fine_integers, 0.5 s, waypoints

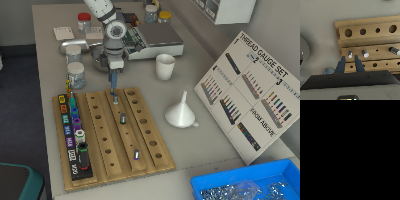R 571 179 87, 0 0 -100, 37 -93 0, 28. Base. Camera 694 -756 782, 2 77 -63, 99 6 10
57091,17854,8699,-30846,-5919,40,2764,0,0,0

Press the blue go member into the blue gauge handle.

57142,17837,6823,-30835,-5991,-26,2764,-52,0,0
